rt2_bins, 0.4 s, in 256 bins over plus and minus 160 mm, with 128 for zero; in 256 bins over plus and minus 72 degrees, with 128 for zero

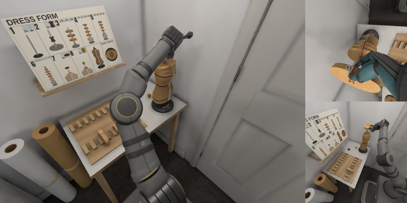R 452 -477 431, 70 -71 0, 0 0 -100, 7, tips 14 27 104, 13 54 105, 5 38 53. Base. Camera -1 99 717, 52 -52 -67, -71 -71 0

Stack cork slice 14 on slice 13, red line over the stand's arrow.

0 128 128 117 129 132 129 255 128 128 128 128 128 128 128 128 128 128 128 128
